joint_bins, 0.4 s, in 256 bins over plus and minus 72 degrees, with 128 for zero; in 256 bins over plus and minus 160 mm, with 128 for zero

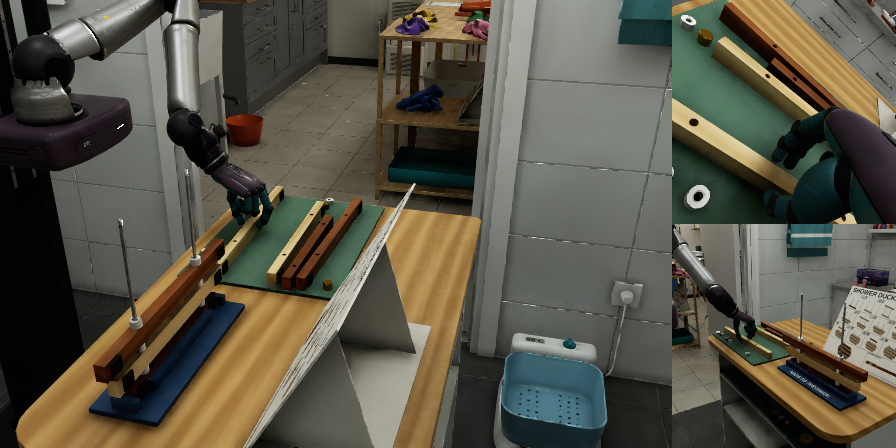R joints -63 72 -50 129 157 46 -106, 450 84 40, 5 0 -100, 100 5 5, 28, tips 15 25 124, 24 68 125, 7 69 125, -10 40 66, -22 39 60. Torso joints 752. Base. Camera 1011 -1160 689, -26 86 -44, 96 28 0

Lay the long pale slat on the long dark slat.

128 129 129 128 129 129 128 74 128 128 128 128 128 128 128 128 128 128 128 128 128 128 128 128 128 128 128
